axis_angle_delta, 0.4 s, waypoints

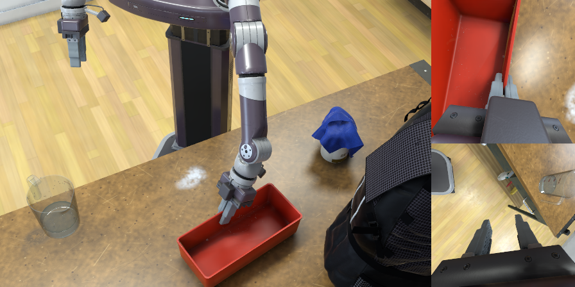R 395 -166 1177, 39 11 -91, 88 23 41, 45. L 636 349 972, 42 -23 -88, -58 -81 -7, 7. Camera 1429 597 2260, -61 -21 -76, -32 95 0

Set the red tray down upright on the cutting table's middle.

right position: 0.0 0.0 0.0
left position: 0.1 0.0 0.1; gripper: 4.0
